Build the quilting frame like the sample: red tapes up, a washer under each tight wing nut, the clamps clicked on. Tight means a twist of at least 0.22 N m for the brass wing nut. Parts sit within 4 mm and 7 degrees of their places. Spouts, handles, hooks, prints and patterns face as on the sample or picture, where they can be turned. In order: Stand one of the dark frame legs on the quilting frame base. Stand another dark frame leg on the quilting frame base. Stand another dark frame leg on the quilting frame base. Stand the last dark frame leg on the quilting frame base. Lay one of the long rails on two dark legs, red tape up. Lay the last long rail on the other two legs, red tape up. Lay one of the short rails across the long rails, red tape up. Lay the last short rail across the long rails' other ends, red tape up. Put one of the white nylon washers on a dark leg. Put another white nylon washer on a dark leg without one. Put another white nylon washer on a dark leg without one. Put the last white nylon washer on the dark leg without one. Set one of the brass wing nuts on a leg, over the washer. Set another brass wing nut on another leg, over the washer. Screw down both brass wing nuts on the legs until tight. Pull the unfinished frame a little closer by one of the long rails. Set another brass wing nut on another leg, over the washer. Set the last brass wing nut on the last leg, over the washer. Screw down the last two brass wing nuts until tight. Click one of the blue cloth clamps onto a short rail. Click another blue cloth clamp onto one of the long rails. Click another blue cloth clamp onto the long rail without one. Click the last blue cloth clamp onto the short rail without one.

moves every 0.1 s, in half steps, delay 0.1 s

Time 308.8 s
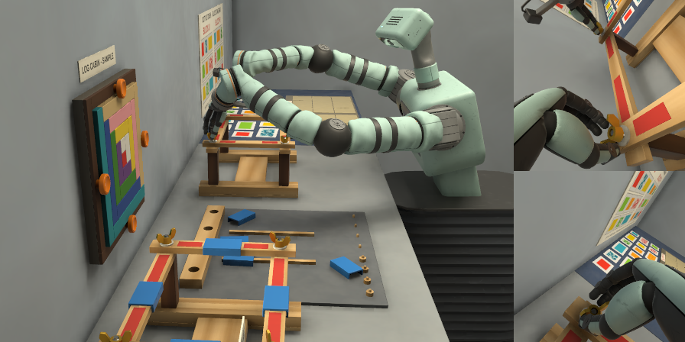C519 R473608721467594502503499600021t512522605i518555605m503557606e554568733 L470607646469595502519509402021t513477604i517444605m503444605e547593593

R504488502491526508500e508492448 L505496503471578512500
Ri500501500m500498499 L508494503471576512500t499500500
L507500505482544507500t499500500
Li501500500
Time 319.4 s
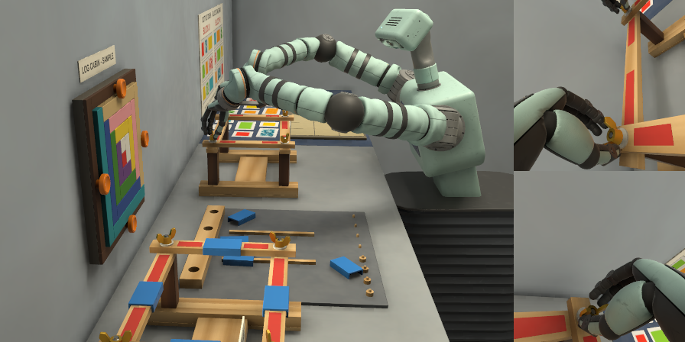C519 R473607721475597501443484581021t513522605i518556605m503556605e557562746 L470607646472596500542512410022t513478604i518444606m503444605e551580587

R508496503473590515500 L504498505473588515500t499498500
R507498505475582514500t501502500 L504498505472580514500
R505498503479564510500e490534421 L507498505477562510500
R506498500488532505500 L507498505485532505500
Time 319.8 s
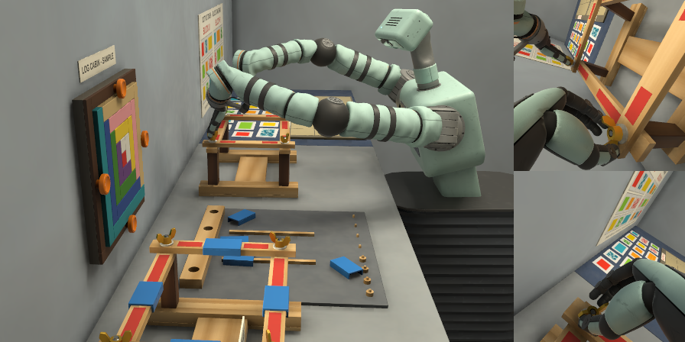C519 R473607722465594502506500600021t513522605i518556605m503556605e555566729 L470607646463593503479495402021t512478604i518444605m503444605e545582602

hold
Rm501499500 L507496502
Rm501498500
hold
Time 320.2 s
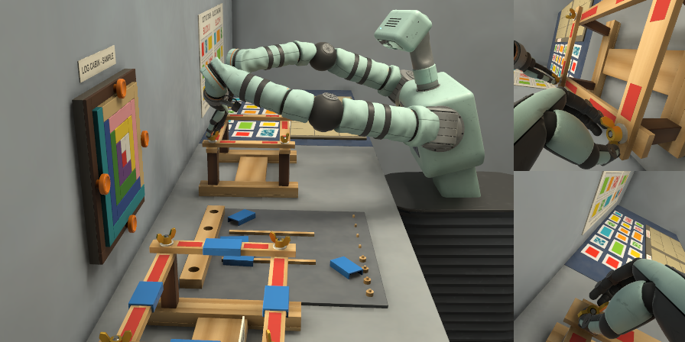C519 R473607721464593502514503599021t513523605i518556605m503557605e555566727 L470607646462593502471490405021t512478604i518444605m503444605e545581603

hold
R504498502507476496500 L503496500510474496500
R504498502522436489500 L503496500523436490500t500498500i501500500
R504486499525428489500 L504486499526430490500
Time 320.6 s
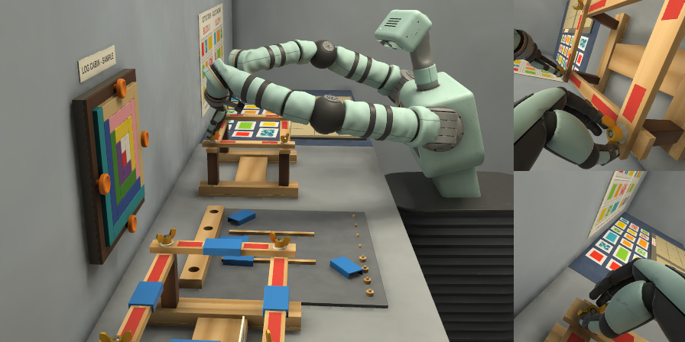C519 R473607721468595502490495599019t513523605i518556605m504555605e556562733 L470607646465594501494499400020t512477604i518445605m503444605e547583596

R504466499516448491500t500499500m499501500 L504466499520448493500t501500500i500499500
R504468502513448491500t499499500 L503468500518448490500t501501500
R501484502519428489500e512488556 L503484500521430487500
R501494502519416486500 L503494500522418486500t500501500
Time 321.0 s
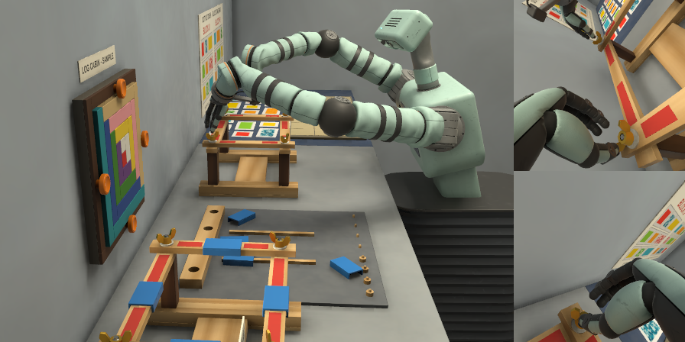C519 R473602721474597502445484582020t513523605i518556605m503556605e560557745 L470602646472596501541513410020t513477604i518444605m503444605e551579587

R504496499518412484500 L503496500522414486500
R504498502517410486500 L503496503521412487500
R504500502514410485500 L503498503519412486500
R504500502513410491500 L503498500518410487500
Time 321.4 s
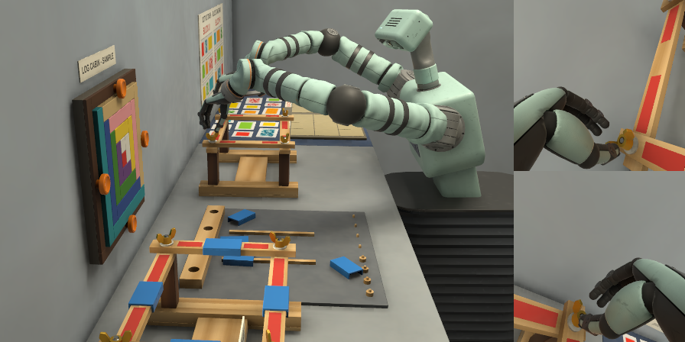C519 R474602720485599501404485525021t513523605i518556605m503556605e562561761 L471602646482598501589517457021t513477604i518444605m503444605e554570586

R504500502513410499500e508538554 L503496500515410490500
R505498503514410507500 L504496502514410498500
R508498503515410511500 L507496502515408505500
R508500503518412511500 L507498502516408510500
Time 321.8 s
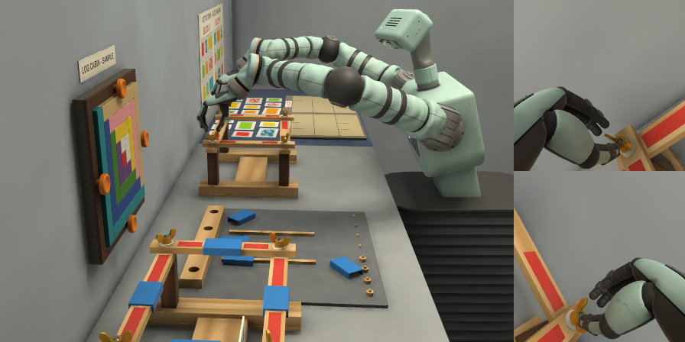C519 R475602720480598502412483456021t513523605i518556605m503556605e564569773 L471602646483599502595516527021t513477604i518444605m503444605e553562596

R505500503519412510500 L506498500518410511500
R506500500522412510500 L506498500520410511500
R506500500525412513500 L506498500523410512500
R507500502527412513500 L508498501526412512500
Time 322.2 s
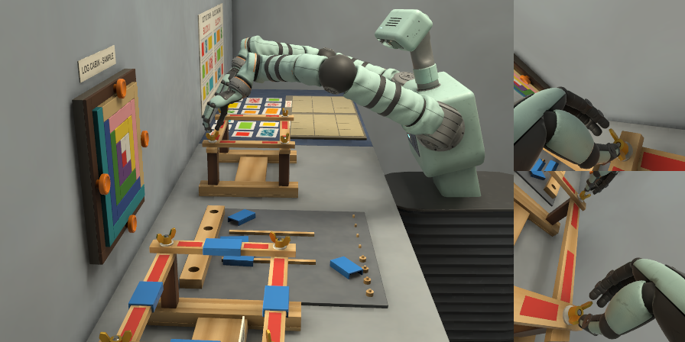C519 R475603721470595502460490409021t513523605i518556605m503556605e560579772 L471602646472596502554514583021t513477604i518444605m503444605e551559612

R507500502530414511500 L510500502528414510500
R504504499526432509500 L507502502522432507500
R503510497515460505500 L506510500512460505500e494518551
R506516498508484501500 L504518499505482503500e499508533
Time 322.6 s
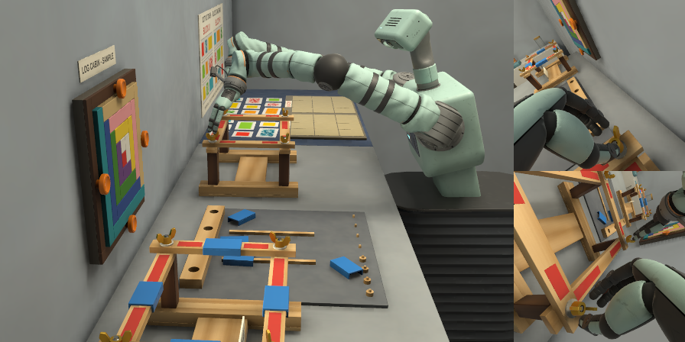C519 R475604722463593501510505401021t513523605i518556605m503556605e555581761 L472604646465594502507501600021t513477604i518444605m503444605e550561626

R507520499 L504520499e499508514
R504514499493524498500 L504514499492524497500e498502489
R500504497478564493500 L502506499478564490500e502492456
R502498496470586489500 L500498497471588488500
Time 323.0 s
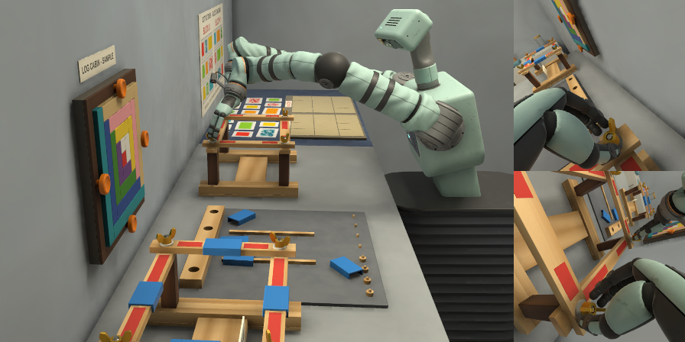C519 R475608721466594503489499401021t513523605i518556605m503557606e557583767 L471608647468595502528507596021t513477604i518444605m503444605e551559622

R502494496467592489500 L502494496471594488500
R499494496470596489500 L500496497475594487500
R497494497474596488500m500499499 L497496497478594487500i500501500
R497494497475594487500 L497496497481596487500
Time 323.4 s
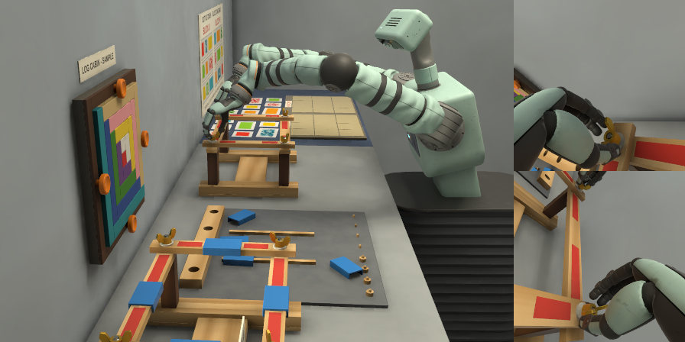C519 R475608721477597503425484436022t512522605i518556605m503557606e563577775 L471607646479598501585518550022t513478605i518443606m503444605e553559603

R497496497478596487500m501498499 L499496498484598488500i500502500e503532434
R497496497481598490500 L500496497483598493500
R497494500483598496500 L502498499487596503500
R500496500484598503500t501501499m500498500 L502498499487596509500
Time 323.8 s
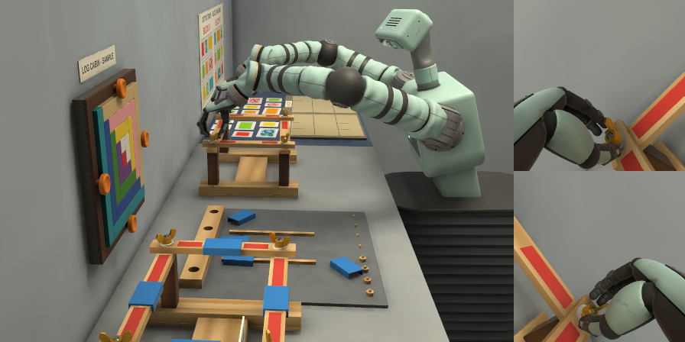C519 R474608720486599501401486505022t512522605i518556605m504557605e562567767 L471607646484599500596515477022t513478605i517443606m503444605e555566588

R501496502482598510500 L503498500483596514500t498499500i501502499
R503496503481598514500t502501499 L501498502482596516500
R504496502482598516500m499499500 L503496500479596516500
R504496502479596516500e478496405 L504496502476594515500
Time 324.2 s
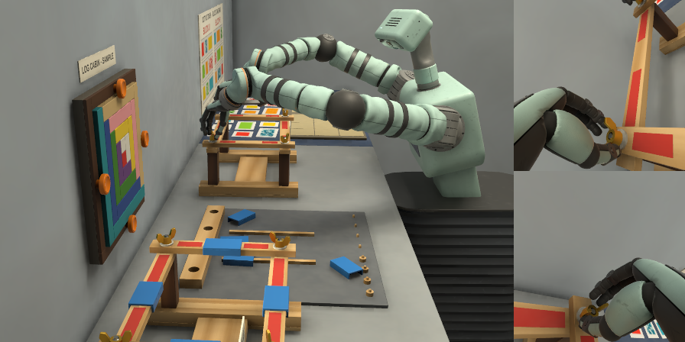C519 R473607721476597501433483573022t512522604i518556605m504556605e558563752 L471607646474596501553515417021t513478605i518444605m503444605e553578584

R505496503476596515500t502502500 L504498505473594515500
R505496503475590514500 L504498505471590515500i499501500
R505498503474582512500 L505498503472580514500
R508500503475570511500e491528420 L507498505475568511500
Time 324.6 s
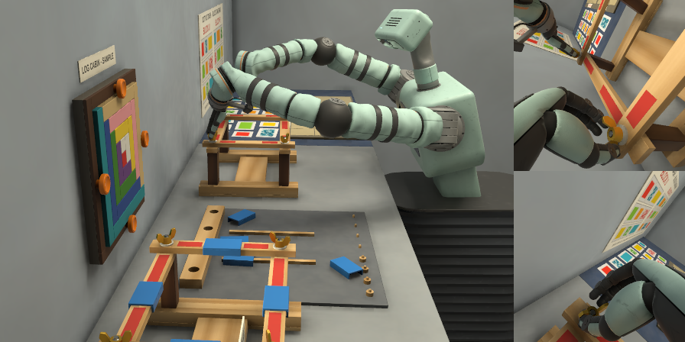C519 R473607721466594502496497600021t513522604i518556605m503556605e555565734 L470607646464593503488498401021t513478605i518444605m503444605e547582597

R507500502485540507500e500516445 L507498505484540506500t499499499
R506494500 Le492506533
Rt501502500
hold
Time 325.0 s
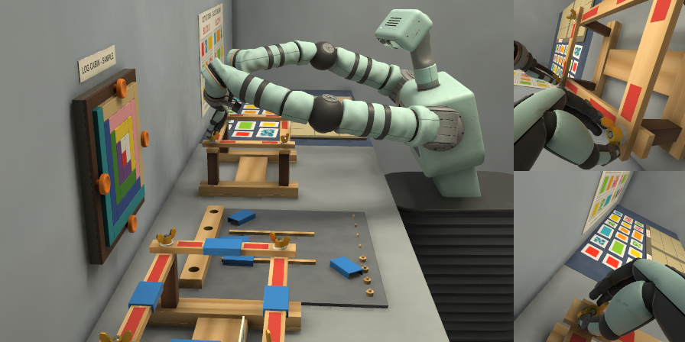C519 R473607721464593502514503599021t513522604i518556605m503556606e555566727 L470607647462593503471491405021t513478604i517445605m503444605e545583604

Li501500500
R504498502504490499500t500502500m500499499 L506498500503490500500
R504498502515456493500 L503498500515456495500
R504494499524428487500 L502492499525428489500
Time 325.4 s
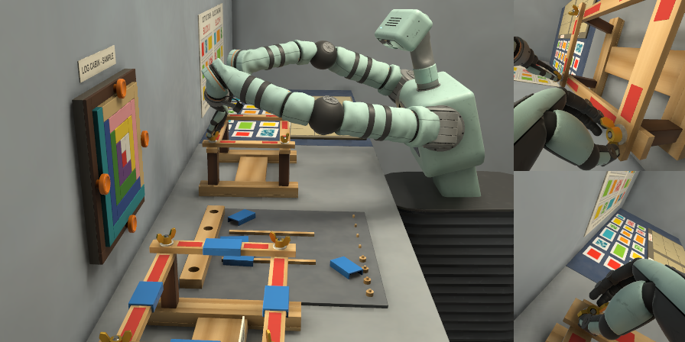C519 R473607721466594502499498600020t513523604i518556605m503555605e556563731 L470607646464593501485496401021t512477604i518445605m503444605e546584598

R504476499522436489500 L504476499523438490500t500500501
R503464500515452493500t499499500m500501500 L504464499518452493500t501500501i500499500
R503474500515440490500 L502474499521440490500e513480473
R503492500519420486500 L500490500524422487500t501500500e519476467
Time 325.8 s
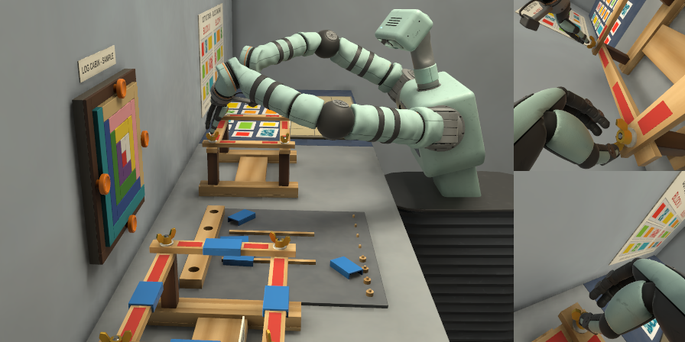C519 R474602721473596502452485587020t513524604i518556605m503556605e559557742 L470603646471596501533511406021t512477605i518444605m503444605e550581588

R503498500519412486500t500499500 L503496500522414486500e519472476
R503498500517412486500 L504496502522412486500
R504498502517412486500 L503496503519412486500
R504498502514410488500 L503496503518412487500
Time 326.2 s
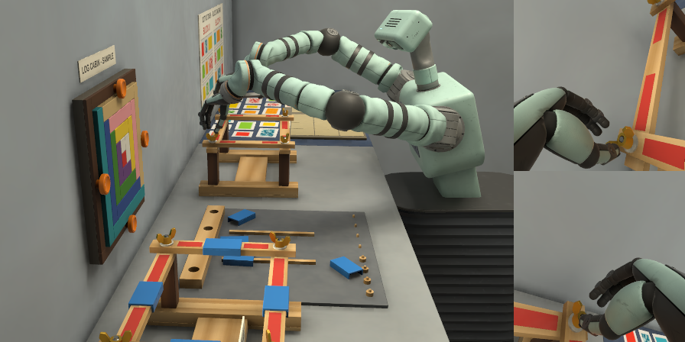C519 R474603720483599502407484534021t513523604i518556605m503556605e562560759 L471603646481598500585517450021t513477605i518444605m503444605e554573585

R506498500512410495500e507534557 L504496502516410488500
R507498502513410502500 L504496502515410493500
R508498503515408508500 L506496500515408502500
R507502505518410511500 L506500500516408510500
